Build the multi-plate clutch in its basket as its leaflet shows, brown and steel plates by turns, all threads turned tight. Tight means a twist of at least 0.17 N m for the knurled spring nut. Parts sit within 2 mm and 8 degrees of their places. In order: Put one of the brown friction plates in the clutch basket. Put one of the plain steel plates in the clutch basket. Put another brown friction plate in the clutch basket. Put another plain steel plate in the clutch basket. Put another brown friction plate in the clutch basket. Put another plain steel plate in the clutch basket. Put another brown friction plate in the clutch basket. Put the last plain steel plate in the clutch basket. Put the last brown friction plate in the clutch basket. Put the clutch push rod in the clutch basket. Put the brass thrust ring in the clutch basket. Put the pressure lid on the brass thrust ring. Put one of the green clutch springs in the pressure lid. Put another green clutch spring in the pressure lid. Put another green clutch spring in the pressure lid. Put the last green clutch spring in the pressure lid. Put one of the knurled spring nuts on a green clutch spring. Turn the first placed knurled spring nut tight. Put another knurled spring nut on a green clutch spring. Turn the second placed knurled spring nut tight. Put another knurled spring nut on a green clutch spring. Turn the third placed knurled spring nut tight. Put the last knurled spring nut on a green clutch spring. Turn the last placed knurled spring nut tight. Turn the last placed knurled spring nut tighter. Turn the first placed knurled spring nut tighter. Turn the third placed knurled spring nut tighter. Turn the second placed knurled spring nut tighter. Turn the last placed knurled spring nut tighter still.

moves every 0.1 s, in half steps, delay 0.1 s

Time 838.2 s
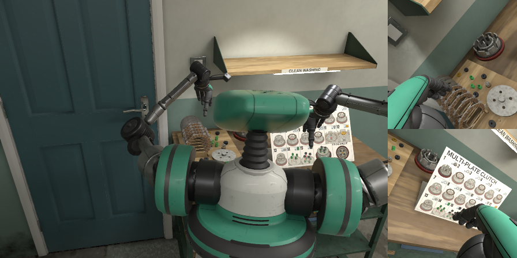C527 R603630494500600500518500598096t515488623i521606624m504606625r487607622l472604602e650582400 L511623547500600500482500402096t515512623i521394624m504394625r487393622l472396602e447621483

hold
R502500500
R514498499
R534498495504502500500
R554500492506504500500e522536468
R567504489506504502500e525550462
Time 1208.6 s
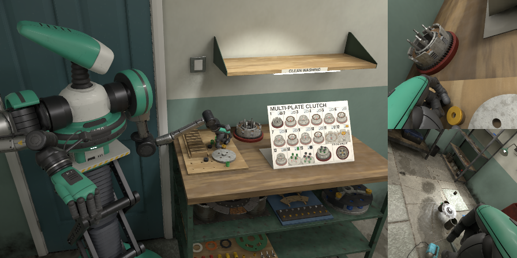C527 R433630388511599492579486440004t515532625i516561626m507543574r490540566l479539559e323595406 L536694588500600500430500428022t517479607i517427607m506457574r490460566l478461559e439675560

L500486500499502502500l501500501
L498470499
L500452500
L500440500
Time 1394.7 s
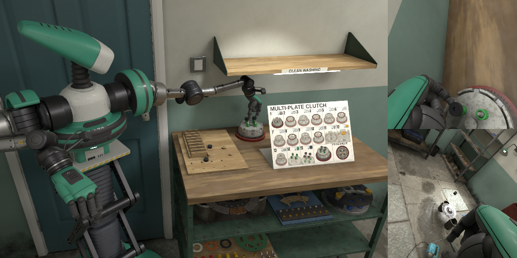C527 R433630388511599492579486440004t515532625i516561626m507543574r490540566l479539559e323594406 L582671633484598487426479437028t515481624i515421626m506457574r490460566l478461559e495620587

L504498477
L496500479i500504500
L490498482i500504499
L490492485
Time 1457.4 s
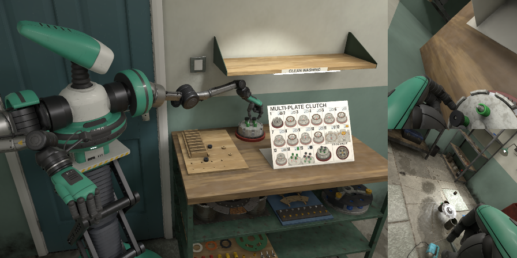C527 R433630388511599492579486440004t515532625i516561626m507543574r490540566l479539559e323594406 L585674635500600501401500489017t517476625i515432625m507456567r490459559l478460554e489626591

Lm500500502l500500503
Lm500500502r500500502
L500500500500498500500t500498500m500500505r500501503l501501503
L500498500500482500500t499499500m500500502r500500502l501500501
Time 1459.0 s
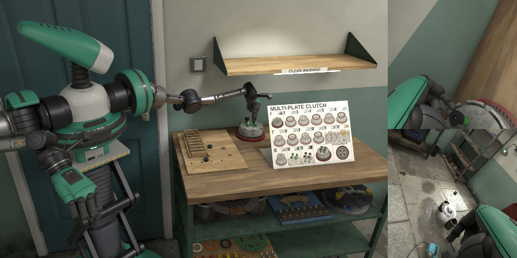C527 R433630388511599492579486440004t515532625i516561626m507543574r490540566l479539559e323594406 L584674636500600500456500410014t515474625i515432625m507457574r490460566l479461560e493630584

L499500502500504500500t500500499i500505500
L499500502500504500500t500497499i500501500
L500502500500506500500t501486496i501510497m500500499r500500499l500500499
L500500500500512500500t502476493i503520493m500500497r500500497l500500497
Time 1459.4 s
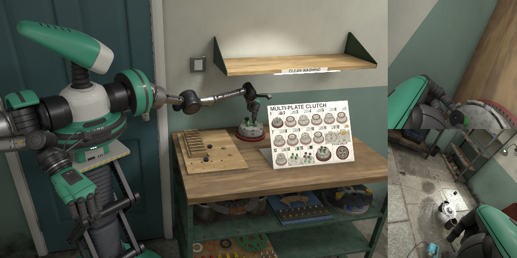C527 R433630388511599492579486440004t515532625i516561626m507543574r490540566l479539559e323594406 L584674636500600500454500411011t515472625i515437626m507456574r490460566l479461560e492631585

L500500500500520500500t503469488i505526488
L500500500500538500500m500500497r500500497l501500497
L502500501498556499500i505526489m500500497r500500497
L501500503498566499500t500471489m500500497r500500497l501499498
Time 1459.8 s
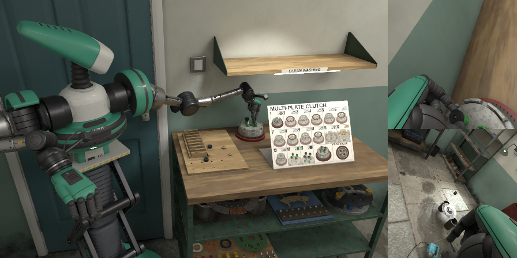C527 R433630388511599492579486440004t515532625i516561626m507543574r490540566l479539559e323594406 L584674635500600500441500419008t518469624i515437625m507456571r490460563l479461557e489634586

L502500501500564500500t497471489m500500497r500500497l500499498
L502500501500540500500
L499500502500516500500t494472489i505526489m500500497r500499497l500500498
hold
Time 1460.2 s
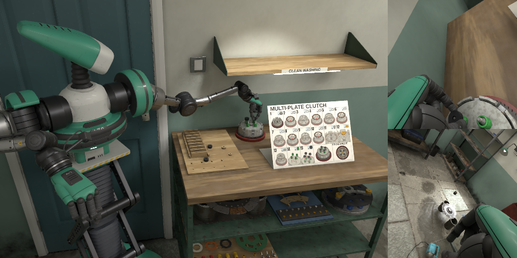C527 R433630388511599492579486440004t515532625i516561626m507543574r490540566l479539559e323594406 L585674635500600499414500450006t521468624i515439625m507456567r490460559l479460554e487635589

Lm500500497r500499498l500499498
L498500503500504500500
L498500503500522500500t493473488i505526488m500499498r500499499
L498500503500540500500
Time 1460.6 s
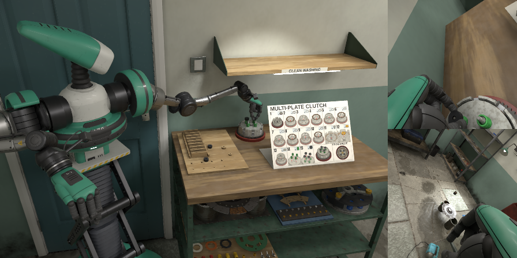C527 R433630388511599492579486440004t515532625i516561626m507543574r490540566l479539559e323594406 L585674635501600499412500453006t521468624i515439625m507456563r490459557l478459552e487635589

L499500506500532500500t492473489r499499499l500499499
L499500506
Lt489474489r500499499
hold
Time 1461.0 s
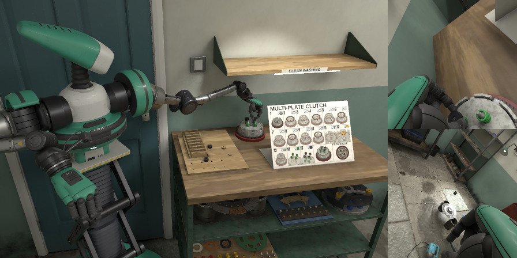C527 R433630388511599492579486440004t515532625i516561626m507543574r490540566l479539559e323594406 L585674635501600499405501469006t522468624i515439625m507455563r490458556l478458551e487633590

L497500505501506503500
L497500505501524503500t487473489i505527488
L497500505500542500500
L497500505500534500500
Lt497475489i503521490
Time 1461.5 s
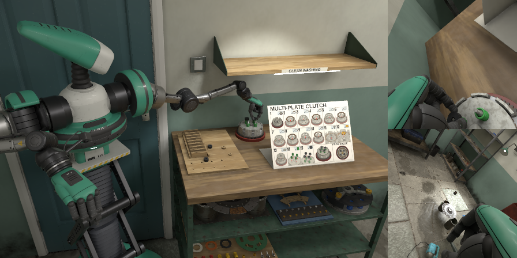C527 R433630387511599492579486440004t515532625i516561626m507543574r490540566l479539559e323594406 L585674634500600499401500484002t521466624i517442624m507455562r490457556l478458551e489629590

hold
Lt496477490i502522490
L497498510t496481492i500521490
L498498503t495489495i499515493m499500503r500501502l501501502
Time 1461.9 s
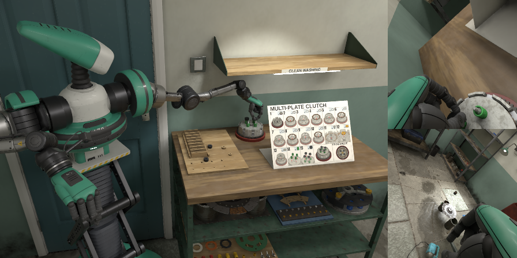C527 R433630388511599492579486440004t515532625i516561626m507543574r490540566l479539559e323594406 L585674634501600499401501490000t526459622i520444624m507455562r490457556l478458551e490627590

L498500499t492506501i499500499m499501506r500502507l501503504
L494500499t491524506i498488502r500502506l500501505
L491500499t490527507i498485503m500501509l500501506
Lt488529507i498489502r500500502l500501505
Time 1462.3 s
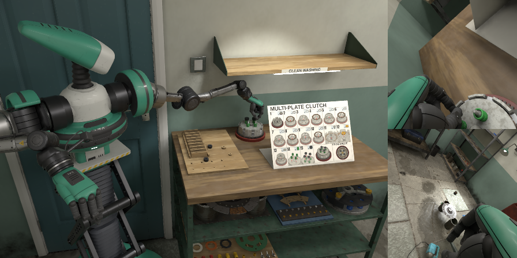C527 R433630388511599492579486440004t515532625i516561626m507543574r490540566l479539559e323594406 L586674633501600499401501490000t524452618i517442624m506456568r490459561l478460555e489628590

Lt486529505i499496500r500500502l501501503
Lt489520501r500500502
Lt497504500i500501500r500500502
Li500499500r500500502
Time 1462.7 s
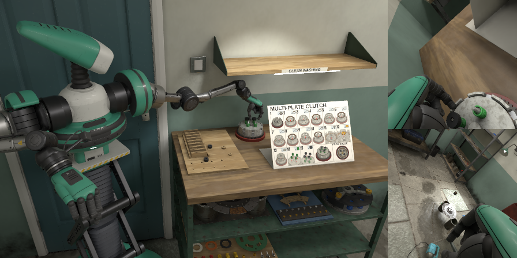C527 R433630388511599492579486440004t515532625i516561626m507543574r490540566l479539559e323594406 L585674633501600499401501489020t514478625i515431625m506457574r490460564l479461559e489629590

L499498497t498504500i500497500
L503492495
L503482490t500504500
L500474488500502500500
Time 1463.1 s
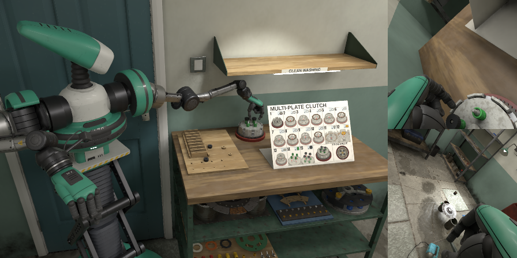C527 R433630388511599492579486440004t515532625i516561626m507543574r490540566l479539559e323594406 L585673633500600500401500489023t513481625i515429625m506457574r490460566l479461559e489628590

L492468479499510495500t502498500
L483462466499522486500t502496500
L468468448499538478500
L457476432499552471500t501497500
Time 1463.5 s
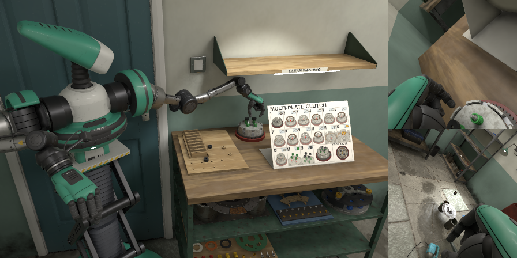C527 R433630388511599492579486440004t515532625i516561626m507543574r490540566l479539559e323594406 L584667628505600499400505497023t514481625i515428625m506457574r490460566l479461559e486634590

L451482422497560466500
L451484419498562464500
L452482420498562464500
L452484420497562466500
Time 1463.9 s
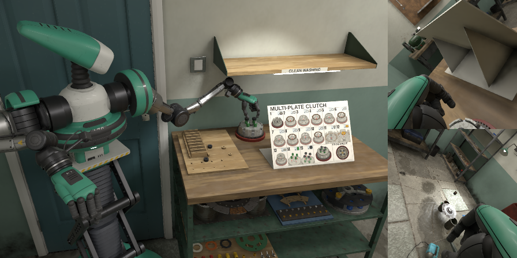C527 R433630388511599492579486440004t515532625i516561626m507543574r490540566l479539559e323594406 L575662613527596494411527535021t515478625i515428625m506457574r490460566l479461559e476650586

L450490421499564471500
L443500424502564478500
L432514427508566491500
L422528428517568503500
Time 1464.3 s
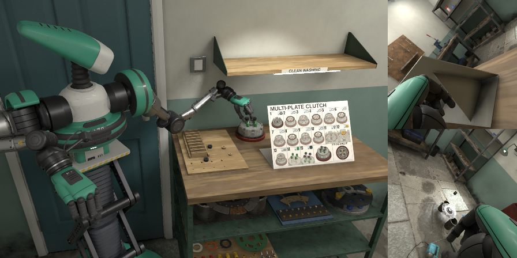C527 R433630388511599492579486440004t515532625i516561626m507543574r490540566l479539559e323594406 L565660596541589480442543569021t515478625i515428625m506457574r490460566l479461559e470657582

L416536431523568509500e455496536
L413540431524568510500e439480563
L408542431525566513500e436462576
L409544429524566514500e447446576
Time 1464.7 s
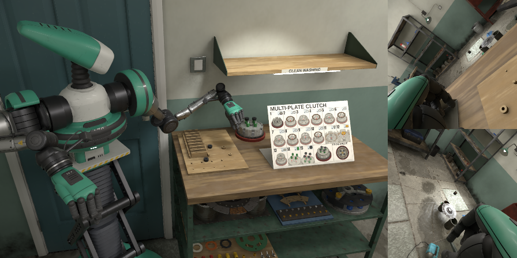C527 R433630388511599492579486440004t515532625i516561626m507543574r490540566l479539559e323594406 L548666582528594478480528594021t515478625i515428625m506457574r490460566l479461559e461657589

L411544428524566514500e465444563
L410544428524568514500e482446550
L412542429525566513500e496454535
L415542432523562512500e504468521
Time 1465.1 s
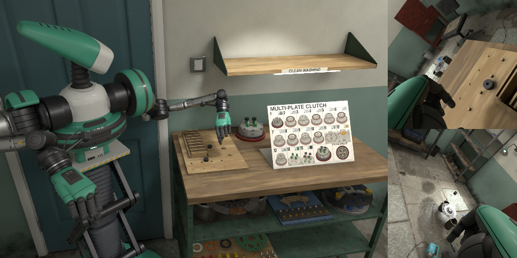C527 R432630388511599492579486440004t515532625i516561626m507543574r490540566l479539559e323594406 L528676567511599488525509596021t515478625i515428625m506457574r490460566l479461559e453646602

L430532446519550511500
L452522464514534508500
L475512480507518504500
L491506492501508503500
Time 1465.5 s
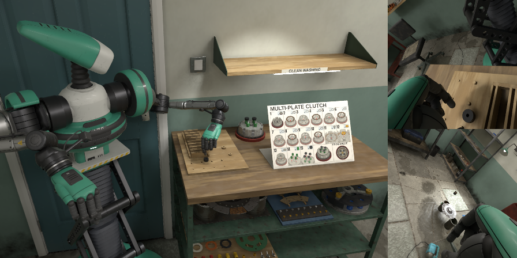C527 R433630388511599492579486440004t515532625i516561626m507543574r490540566l479539559e323594406 L514682556502600500557499582021t515478625i515428625m506457574r490460566l479461559e454641605

hold
hold
L501512503
L501526503499500502500
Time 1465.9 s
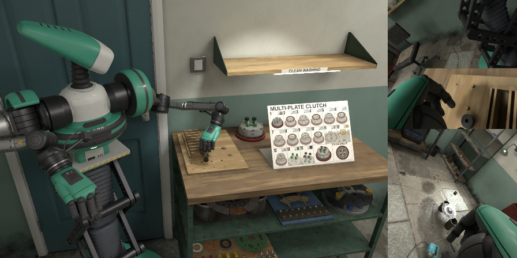C527 R433630388511599492579486440004t515532625i516561626m507543574r490540566l479539559e323594406 L512683555501600501560499580021t515478625i515428625m506457574r490460566l479461559e454641605

L501536503
L501538503
L501530503
L500520500
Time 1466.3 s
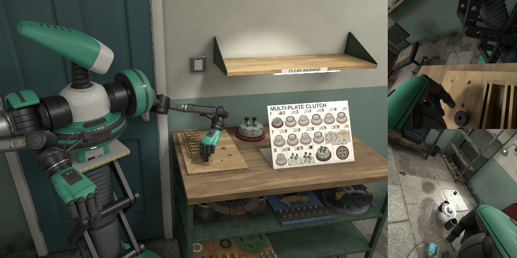C527 R433630388511599492579486440004t515532625i516561626m507543574r490540566l479539559e323594406 L512690556500600500560500580021t515478625i515428625m506457574r490460566l479461559e454642604

hold
L500502500
hold
hold
Lt500494500i500505500
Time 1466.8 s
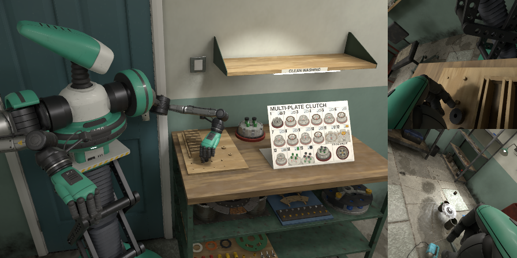C527 R433630388511599492579486440004t515532625i516561626m507543574r490540566l479539559e323594406 L513693556500600500560500580021t515478625i515428625m506457574r490460566l479461559e454643604

hold
Lt500494500i500506500
Lt500495500i500506500
Lt500495500i500506500
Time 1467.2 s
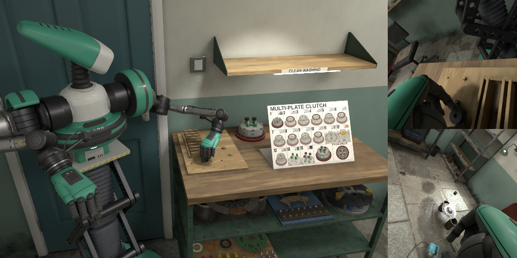C527 R433630388511599492579486440004t515532625i516561626m507543574r490540566l479539559e323594406 L513693556500600500560500580012t515472625i515434626m506457574r490460566l479461559e454643604

Lt500499499i500502499
Lt501494498i501506498m500500499r500500499
Lt501488496i502511496m500500497r500500497l500500498
Lt501485496i502514496
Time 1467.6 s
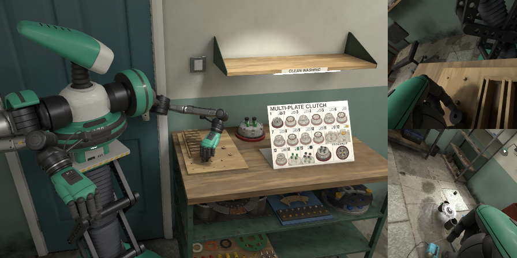C527 R433630388511599492579486440004t515532625i516561626m507543574r490540566l479539559e323594406 L513693556500600500560500580010t515471624i515436625m506457574r490460565l479461559e454643604

Lm500500497r500500497l501500497
Lm500500497r500500497
Lm500500497l501499498
Lm500500497r500500497l500500498
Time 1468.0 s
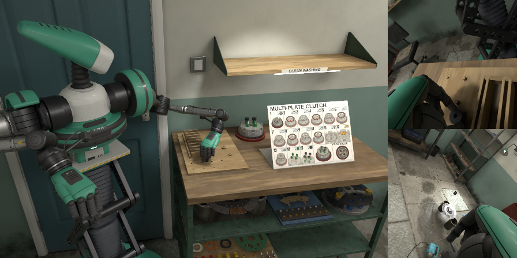C527 R433630388511599492579486440004t515532625i516561626m507543574r490540566l479539559e323594406 L513693556500600500560500580008t515470624i515436625m506456570r490460561l479461556e454643604

hold
Lm500500497r500500497l500500498
L500494500
L500486500m500500497r499499498l500499498
L500472500497498501500
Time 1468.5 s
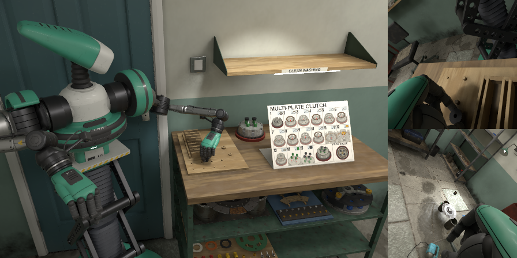C527 R433630388511599492579486440004t515532625i516561626m507543574r490540566l479539559e323594406 L513692556500600500560500580008t515470624i515436625m507456566r491460558l479460553e454643604

L503454502497496501500
L517446515497486498500m500499498r500499499l500499499
L537448532491472495500
L557458548486456492500e488504500
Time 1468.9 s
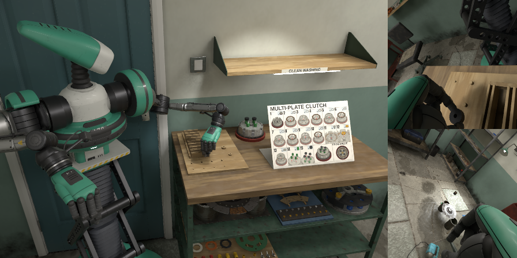C527 R433630388511599492579486440004t515532625i516561626m507543574r490540566l479539559e323594406 L513685556500600499558501581008t515470624i515436625m507456564r490459557l479460552e454642604

L572468562483442490500r500498499e488508497
L583474568484434488500
L584476569482432487500
L584476569482434487500
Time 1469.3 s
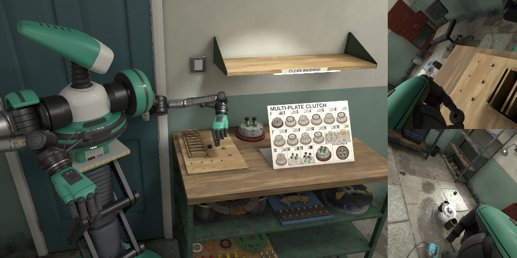C527 R433630388511599492579486440004t515532625i516561626m507543574r490540566l479539559e323594406 L529676569510599489521509597009t515470624i515436625m507455562r490457556l478459551e452644604

L584474569483434485500
L584474569483432485500
L584476569483432485500e505510491
L585476568482432487500
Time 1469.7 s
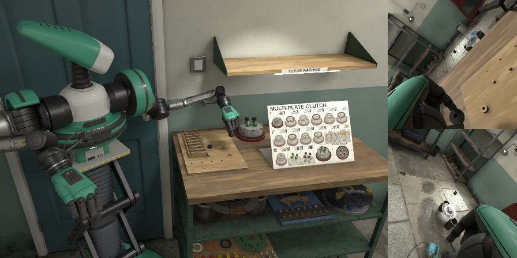C527 R433630388511599492579486440004t515532625i516561626m507543574r490540566l479539559e323594406 L547671583525595484475522594009t515470624i515436625m507455562r490457556l478459551e453647601

L586476566484432488500
L580478562484432488500
L568480557486432492500
L548486548488430497500
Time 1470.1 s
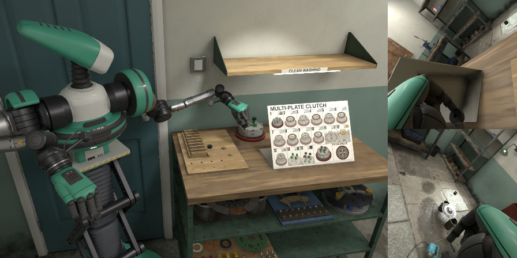C527 R433630388511599492579486440004t515532625i516561626m507543574r490540566l479539559e323594406 L565666597539591487437537569009t515470624i515436625m507455562r490457556l478459551e455649599

L528492535488430504500
L512496526488432509500
L507498523488432512500
L504500524488432512500
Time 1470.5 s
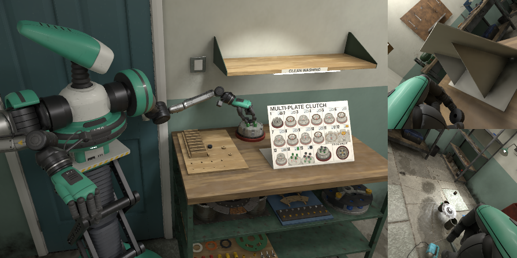C527 R433630388511599492579486440004t515532625i516561626m507543574r490540566l479539559e323594406 L571664606540592498412539527009t515470624i515436625m507455562r490457556l478459551e453651598

L506500525488432512500
L506498525489432514500
L507498523489432514500
L506498525487432513500t499487496
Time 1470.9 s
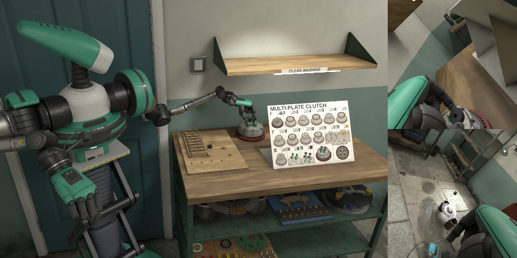C527 R433630388511599492579486440004t515532625i516561626m507543574r490540566l479539559e323594406 L572665612529595506407530479009t515470624i515436625m507455562r490457556l478459551e455653595

L506500525487432513500
L506500525488432516500
L505500526488432516500
L505498526489432514500e569462490
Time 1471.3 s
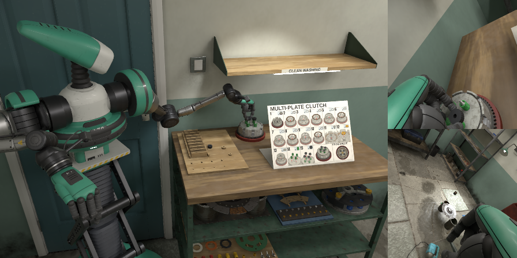C527 R433630388511599492579486440004t515532625i516561626m507543574r490540566l479539559e323594406 L573665617516598507426517435009t514470624i515436625m507455562r490457556l478459551e467652591

L505500526489434514500e569454490
L504504524490442513500e563454489
L503512518491454511500
L502520513496470507500t502487496
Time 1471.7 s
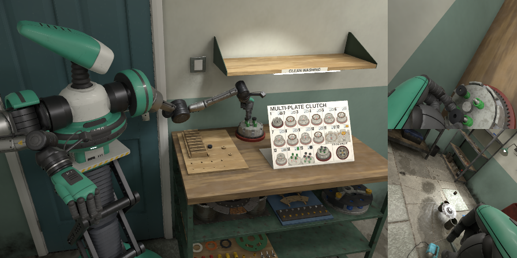C527 R433630388511599492579486440004t515532625i516561626m507543574r490540566l479539559e323594406 L573666623504600502463504407009t514470624i515436625m507455562r490457556l478459551e480644588

L501520505498486503500
L499514502
hold
hold
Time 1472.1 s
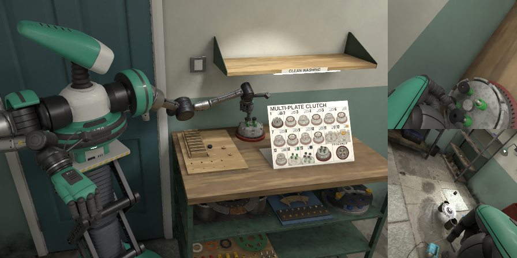C527 R433630388511599492579486440004t515532625i516561626m507543574r490540566l479539559e323594406 L574670624500600500476500403009t515469624i515436625m507455562r490457556l478459551e484641587

hold
L500502500501502498500
L500504500502502497500
L498506499
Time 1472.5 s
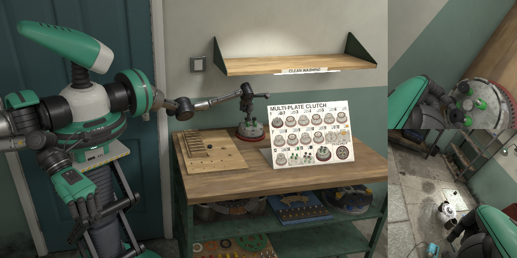C527 R433630388511599492579486440004t515532625i516561626m507543574r490540566l479539559e323594406 L573670624501600500476500403009t515469624i515436625m507455562r490457556l478459551e484641587

L498508499501500498500
L500510500501500498500
L500510500
L500508500t501488497i502513496l500499500
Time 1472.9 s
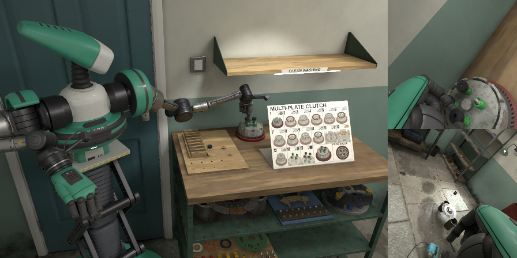C527 R433630388511599492579486440004t515532625i516561626m507543574r490540566l479539559e323594406 L573672624503600501475502403007t515468624i515438625m507455562r490457555l478459551e483643587

L500506500
hold
Lt501487496
hold
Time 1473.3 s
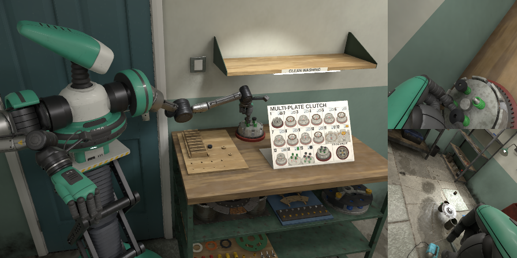C527 R433630388511599492579486440004t515532625i516561626m507543574r490540566l479539559e323594406 L573673624503600501475502403008t515469624i515437625m507455562r490457555l478458551e482643587

hold
L500502500500538500500
L500502500500578500500
L499502502500596500500
L501502503500598500500
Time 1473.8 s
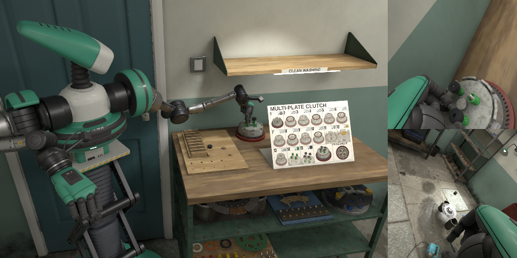C527 R432630388511599492579486440004t515532625i516561626m507543574r490540566l479539559e323594406 L573673624503600500444502417008t514469624i515436625m507455562r490457555l478458551e477646589

L501502503500598500500e466496529
L502502501500592500500
L502500501498558499500
L502500501498524499500
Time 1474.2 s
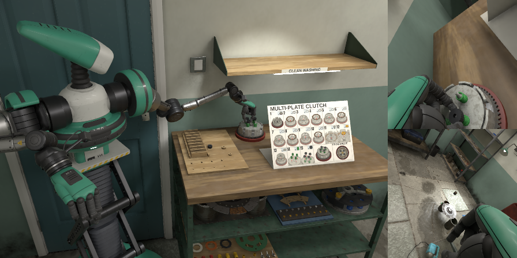C527 R432630388511599492579486440004t515532625i516561626m507543574r490540566l479539559e323594406 L573673624502600499405502469008t515469624i515436625m507455562r490457555l478458551e471646594

hold
hold
L501500498503500502500t501490497i502511497
L503498499504500505500t500497499i500504499
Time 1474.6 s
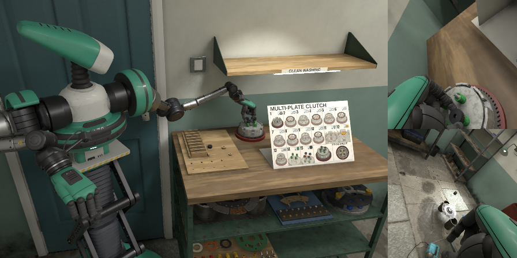C527 R432630388511599492579486440004t515532625i516561626m507543574r490540566l479539559e323594406 L574673625502600498404502473008t515469624i515436625m507455562r490457555l478458551e471645595

L503492499t500501500i500499500
L501486498499496502500t500501500
L500484500496474502500t500501500i500498500
L500484500494450506500t500501500i500497500
